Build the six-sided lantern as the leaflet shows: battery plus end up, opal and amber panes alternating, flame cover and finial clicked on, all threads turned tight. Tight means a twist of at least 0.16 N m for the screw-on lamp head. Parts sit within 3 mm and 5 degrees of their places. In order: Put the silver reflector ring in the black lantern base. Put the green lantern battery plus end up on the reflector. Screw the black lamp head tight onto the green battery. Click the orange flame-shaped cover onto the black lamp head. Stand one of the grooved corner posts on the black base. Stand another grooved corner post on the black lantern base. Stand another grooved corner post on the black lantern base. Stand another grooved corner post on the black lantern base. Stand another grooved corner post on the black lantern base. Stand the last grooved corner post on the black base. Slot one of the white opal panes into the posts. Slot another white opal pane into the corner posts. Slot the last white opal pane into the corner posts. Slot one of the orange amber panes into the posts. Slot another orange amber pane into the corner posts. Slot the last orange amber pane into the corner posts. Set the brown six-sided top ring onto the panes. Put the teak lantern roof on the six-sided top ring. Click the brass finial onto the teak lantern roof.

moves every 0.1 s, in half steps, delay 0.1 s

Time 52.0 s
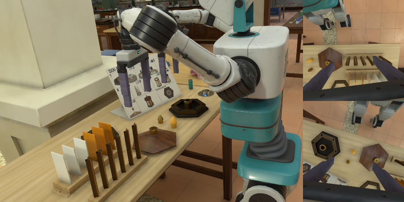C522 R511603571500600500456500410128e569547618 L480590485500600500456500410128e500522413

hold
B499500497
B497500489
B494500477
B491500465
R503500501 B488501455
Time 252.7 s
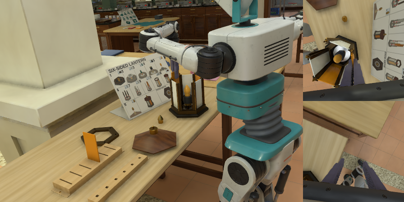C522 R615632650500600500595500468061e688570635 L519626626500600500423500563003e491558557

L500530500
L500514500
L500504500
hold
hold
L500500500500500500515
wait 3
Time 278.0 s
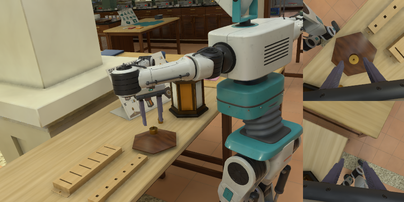C522 R615632650500600500595500468061e688571635 L486642539500600500406500465064e474567466

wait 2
L498514501
L498530501502500499500
L500542500
L500546500
L500538500
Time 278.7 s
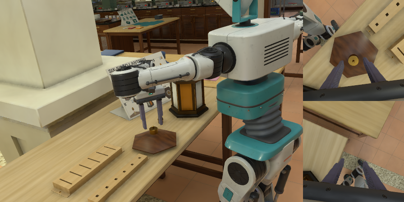C522 R615632650500600500595500468061e688571635 L486649539500600500406500465064e474569466

L500526500
L500514500
hold
hold
L500500500500502500463
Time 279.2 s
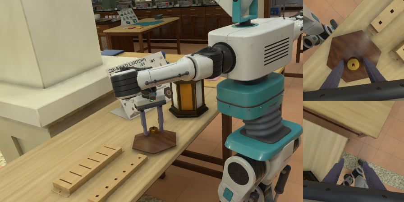C522 R615632650500600500595500468061e688571635 L486654539500600500407500464064e473570467

hold
L500500500500500500500
hold
hold
hold
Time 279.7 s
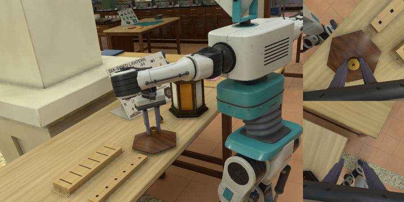C522 R615632650500600500595500468061e688571635 L486654539500600500406500465038e473570467

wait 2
L501478502
L505452506
L517420523500496500500e493476519
L530398539500492500500e484464541
L540390552501490502500e480454560
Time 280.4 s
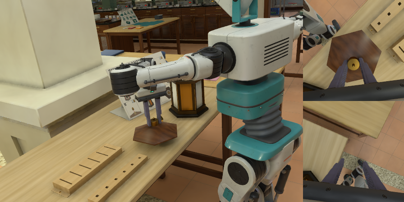C522 R615632650500600500595500468061e688570635 L490639544500600500407500462038e472565471

L548390559501486502500
L551392562500484500500
L552394564502484499500
L552400568502486499500
L554406576500486500500e510434597
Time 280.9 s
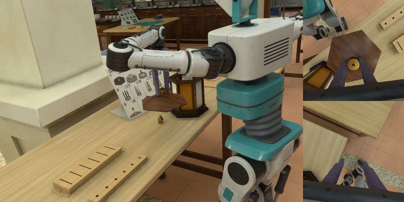C522 R615632650501600500595500468061e688571635 L503610560500600500414500450038e469550494

L557420588500484500500e523430606
L559436598502484499500e533440608
L559456607502486499500e539456612
L558472614503486501500e549466614
L558484619503484501500e557476612
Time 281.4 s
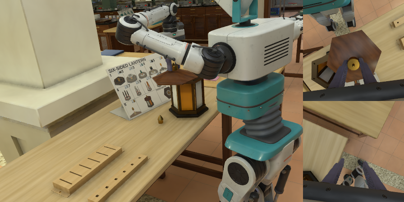C522 R615632650501600500595499468061e688571635 L519595588500600499422499438038e479535526

L555494618503486501500e561488606
L549510609502488499500e560502595
L543522595502492499500e555512580
L527530562503496501500e535516550
L512530530e513514523
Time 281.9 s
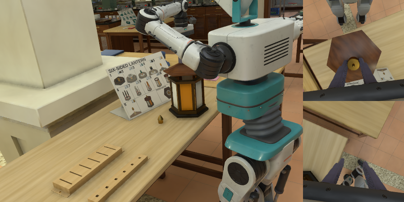C522 R615632650501600500595499468061e688571635 L532598613500600499428499430038e493535547

L501520511e501510506
L497508504502500499500e498504501
Le497500499
L500498500
hold
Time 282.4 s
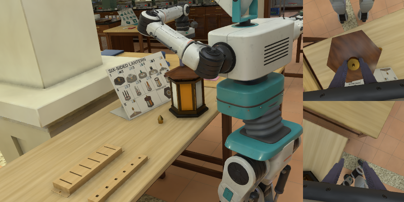C522 R615632650500600500595500468061e688570635 L533602615500600500428500430038e494537551

hold
hold
hold
L499496498
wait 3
L500500500
L502504499
L501508497
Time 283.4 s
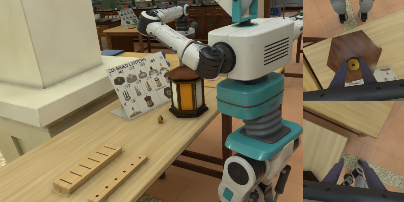C522 R615632650500600500595500468061e688570635 L532602615500600500428500430038e494537551

L500508500
L500506500
L500506500
L500508500
L499508498
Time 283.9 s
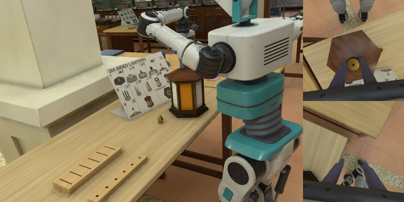C522 R615632650500600500595500468061e688570635 L533605615500600500428500430038e493539551

L501506497
L502502499
hold
L500498500
hold
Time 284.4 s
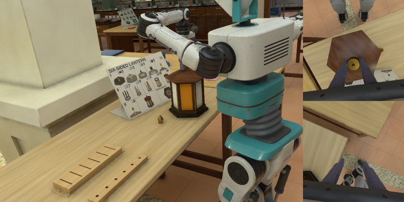C522 R615632650500600500595500468061e688570635 L533607615500600500428500430038e493539551

L500502500500500500515
hold
hold
hold
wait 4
L500478500
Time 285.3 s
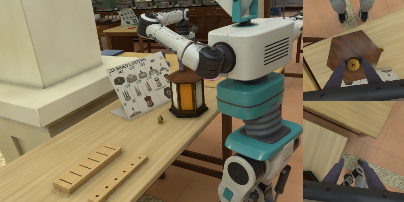C522 R615632650500600500595500468061e688570635 L533607615500600500428500430053e493539551

L500456500
L498442496
L491440491500504500500e507472486
L468450475500514500500e487476468
L446466455500526500500
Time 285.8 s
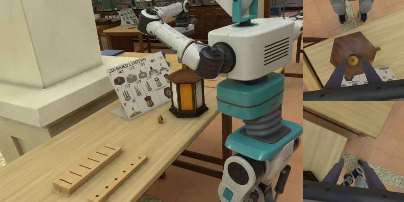C522 R615632650500600500595500468061e688571635 L531594614500600500427500432053e493534547

L427494439500544500500
L417520433498558501500
L419544436498564501500
L425560440498566501500e445546431
L432576446498568501500e454548435
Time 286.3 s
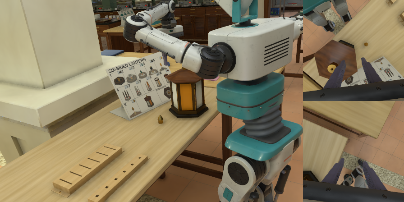C522 R615632650500600500595500468061e688571635 L511598597500600501403500474053e476542528

L440586453498568501500e462554443
L452596465498566501500e471556456
L462604476498566501500e478554466
L472608487500566500500
L480612494500566500500
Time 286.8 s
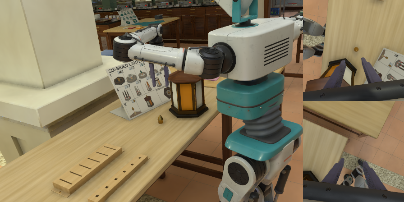C522 R615632650500600500595500468061e688571635 L497624587500600500407500536053e469558517

L484610499501558502500
L487604500501546502500
L491580500500528500500e498534501
L496554502500512500500e500520504
L500528500e501508502
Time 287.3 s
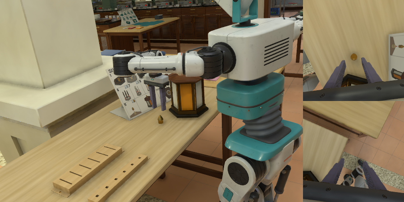C522 R615632650500600500595500468061e688571635 L493650587500600499430501571053e468569518

L500508500503500501500
L500498500
hold
L500502500
L501516502
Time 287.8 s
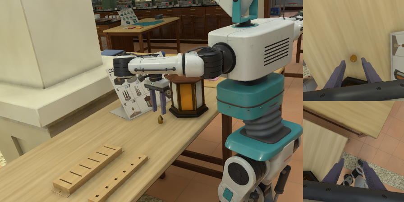C522 R615632650500600500595500468061e688571635 L494652587500600500430500571053e468569518

L501530502
L501542502
L501546502
L500540500
L502528499
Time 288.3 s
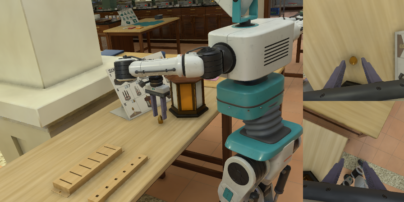C522 R615632650500600500595500468061e688571635 L494662587500600500430500571053e468574519

L500514500
hold
hold
L500500500500500500465
hold
hold
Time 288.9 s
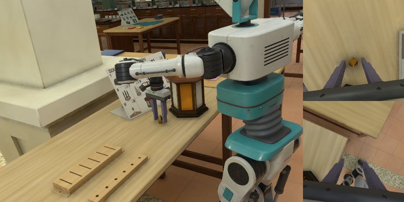C522 R615632650500600500595500468061e688571635 L494665587500600500430500571049e469575520

hold
hold
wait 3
L500478500
L501452502
L504420505e496458497
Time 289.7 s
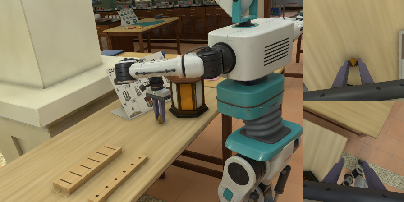C522 R615632650500600500595500468061e688571635 L494661587500600500430500571029e468573519

L510394506e500446500
L513378509e503446505
L516376510497498499500e506444508
L519374513e510440513
L526374519500498500500
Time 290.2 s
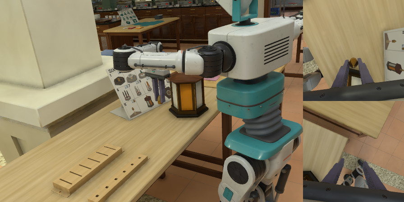C522 R615632650501600500595499468061e688571635 L497632589500600500429500571029e469558520

L534378526
L545388534
L561398544498498501500e540444561
L573410552e550444569
L584426560500498500500e560452576
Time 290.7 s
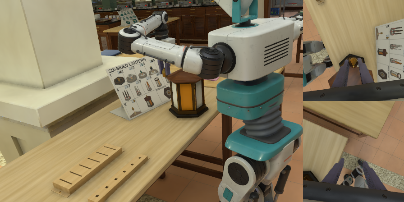C522 R615632650501600500595500468061e688571635 L509600599499600500428500570029e479543534

L588444565e567462577
L583466563e565476571
L571488553e555488556
L545510534
L520522515
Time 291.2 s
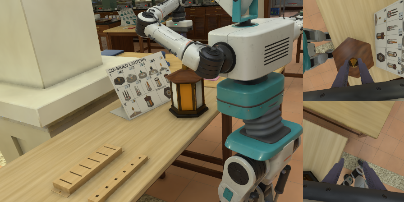C522 R615632650501600500595499468061e688571635 L531590614499600499428500569029e495538551

L504518505
L501510502
hold
hold
hold
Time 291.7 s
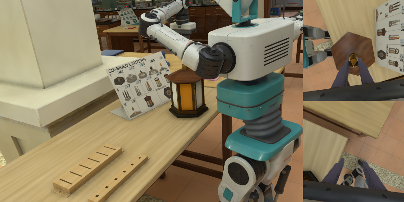C522 R615632650500600500595500468061e688571635 L532594615500600500428500569029e494539552

L500500500
L502502499
L502508499
L502510499
L500508500
L500508500
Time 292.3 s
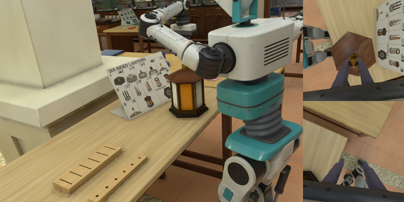C522 R615632650500600500595500468061e688571635 L533596615500600500428500569029e494540552

L500510500
L500510500
L500508500
hold
hold
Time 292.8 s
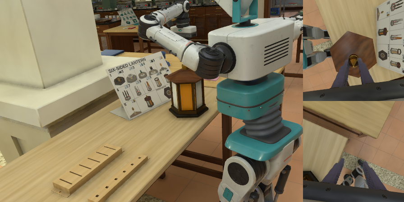C522 R615632650500600500595500468061e688571635 L533598615500600500428500569029e493541552

hold
L500504500
L500508500
L500510500
L500510500
L500514500
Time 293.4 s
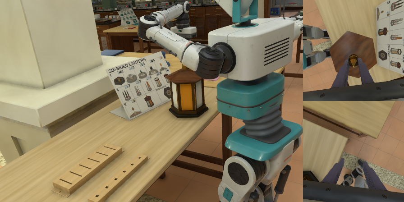C522 R615632650500600500595500468061e688571635 L533599615500600500428499569029e493542552

L500516500
hold
hold
L500512500
L500508500
L500504500
L500502500
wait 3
L500504500
L500508500
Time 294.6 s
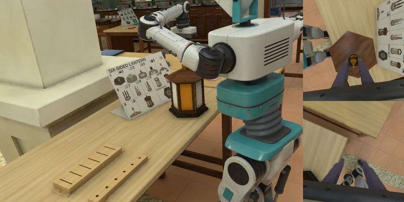C522 R615632650500600500595500468061e688571635 L533599615500600500428500569029e493542552

L500512500
L500516500
L500520500
L500522500
L500518500
L500512500
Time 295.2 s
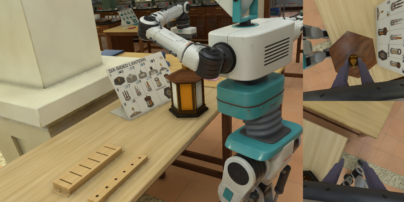C522 R615632650500600500595500468061e688571635 L533599615499600501428499569029e493542552

L500506500
L500502500
L500500500
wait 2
L502500499500500500515
hold
L500500500
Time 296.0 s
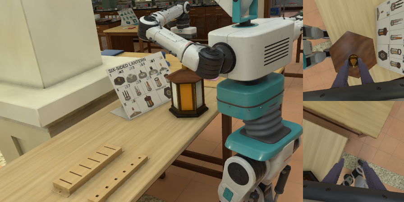C522 R615632650500600500595500468061e688571635 L533599615499600500428499569029e493542552

hold
hold
hold
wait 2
L500478500e505484497
L500454500e511474495
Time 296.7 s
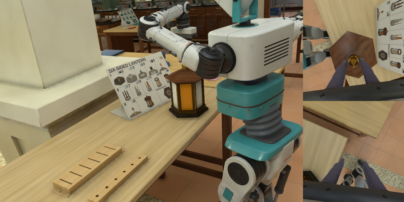C522 R615632650500600500595500468061e688571635 L533597615499600500428499569044e493541552

L501436493e512470492
L500434480500500500540e505470487
L495444447500500500540e483472464
L492462413499500498540e460478439
L488486391500500500540
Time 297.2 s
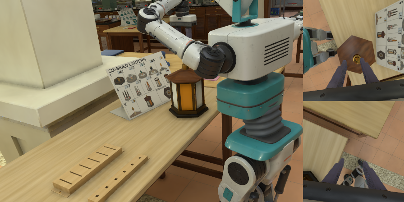C522 R615632650500600500595500468061e688571635 L532582604500600501428499569044e491533544

L488508386500500500540
L491518407497500499525
L494518436
L499512470
hold
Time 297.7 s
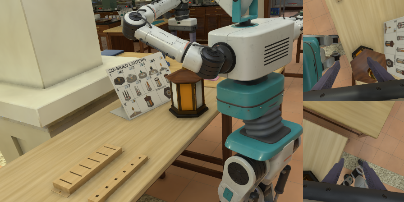C522 R615632650500600500595500468061e688571635 L530585583500600501428499569090e480535529

hold
hold
hold
hold
hold
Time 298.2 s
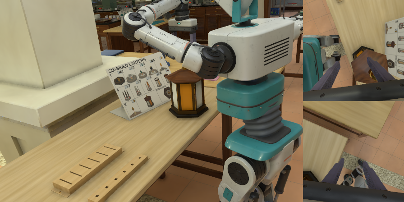C522 R615632650500600500595500468061e688571635 L530585583500600500428500569090e480535529

hold
hold
hold
hold
hold
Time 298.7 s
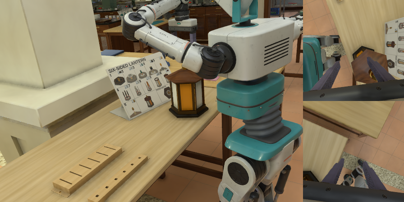C522 R615632650500600500595500468061e688571635 L530585583500600500428500569090e480535530

done
